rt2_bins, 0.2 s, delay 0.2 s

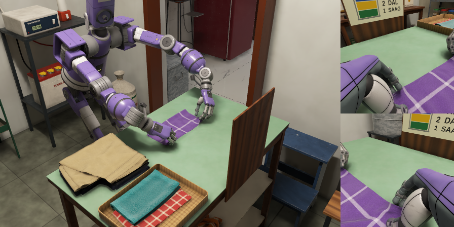R 722 -148 832, -16 47 -87, 94 34 1, 29, tips 15 25 124, 21 68 125, 4 68 125, -12 69 121. L 722 99 832, -16 -47 -87, -94 33 -1, 29, tips 15 -25 124, 21 -69 125, 4 -69 126, -13 -69 122. Base. Camera 1569 -1061 1766, -56 62 -54, 75 66 -2

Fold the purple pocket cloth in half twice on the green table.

0 128 119 129 127 127 128 179 128 128 128 128 128 128 128 128 128 128 128 128 129 137 129 128 128 128 178 128 128 128 128 128 128 128 128 128 128 128 128 128 128 128
